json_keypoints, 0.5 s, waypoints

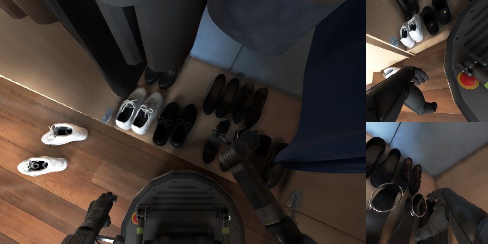R 395 -273 148, -5 -20 -98, 67 -74 11, 94, tips 15 -8 124, 21 102 125, 4 100 127, -13 75 121, -24 62 107. L 113 287 170, -33 12 -94, -94 1 33, 63, tips 15 -8 124, 21 -86 125, 4 -86 125, -13 -86 122, -27 -88 110. Base. Head 0 46. Camera 312 0 870, 23 0 -97, 0 -100 0
{"right": {"points": [401.7, -249.5, 265.1, 356.9, -231.2, 141.3, 433.4, -315.2, 154.0], "thumb": [14.7, -8.5, 124.0], "index": [21.5, 102.0, 125.5], "middle": [4.5, 99.7, 126.9], "ring": [-12.8, 75.5, 121.4], "little": [-24.3, 61.9, 106.7]}, "left": {"points": [152.3, 273.3, 282.4, 73.7, 287.8, 183.8, 151.9, 286.9, 156.2], "thumb": [15.1, -8.0, 124.3], "index": [21.0, -86.0, 125.2], "middle": [3.8, -86.1, 125.1], "ring": [-12.6, -86.5, 121.8], "little": [-27.2, -88.1, 109.5]}, "base": [0.0, 0.0, 0.000], "head": [-0.002, 0.804]}

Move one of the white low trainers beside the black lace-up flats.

{"right": {"points": [405.4, -243.7, 268.3, 359.6, -223.6, 144.7, 439.0, -307.4, 156.1], "thumb": [14.6, -5.3, 124.6], "index": [21.0, 103.4, 124.8], "middle": [3.8, 105.5, 125.3], "ring": [-12.4, 102.7, 121.9], "little": [-28.4, 101.5, 104.0]}, "left": {"points": [152.4, 273.2, 282.4, 73.5, 287.8, 183.9, 152.1, 287.0, 156.1], "thumb": [15.3, -7.8, 124.3], "index": [20.9, -86.0, 125.1], "middle": [3.8, -85.5, 125.1], "little": [-27.8, -90.5, 108.7]}}
